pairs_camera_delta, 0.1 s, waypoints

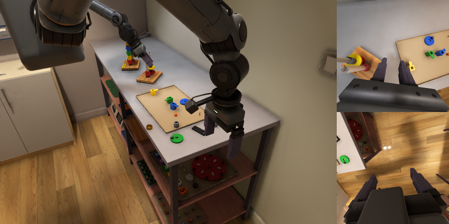R 141 80 630, 3 82 57, 43 50 -75, 94. L -106 -287 1352, 56 66 50, 6 57 -82, 34. Base. Camera 686, -3 -82 -57

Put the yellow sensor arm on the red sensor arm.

R: position x=+0 y=+0 z=+0 rotation rx=+0.1 ry=+0.0 rz=+0.0 | L: position x=+1 y=+59 z=-32 rotation rx=-0.4 ry=-8.4 rz=-5.7 | base forward=+0 left=+0 turn_left=+0.0
